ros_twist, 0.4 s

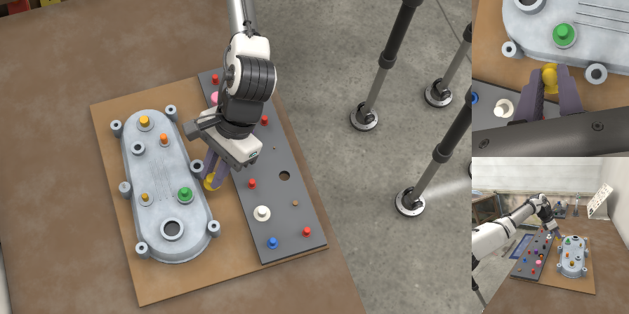R 781 219 92, 42 23 -88, 38 -92 -6, 16. Base. Camera 885 650 1134, -14 -39 -91, -93 36 -1

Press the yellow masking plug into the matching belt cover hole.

twist: {linear: {x: 0.142, y: 0.083, z: 0.023}, angular: {x: -0.02, y: -0.27, z: 0.02}}
gripper: {position: 0.000}
cmd_vel: {linear: {x: 0.000, y: 0.000}, angular: {z: 0.000}}
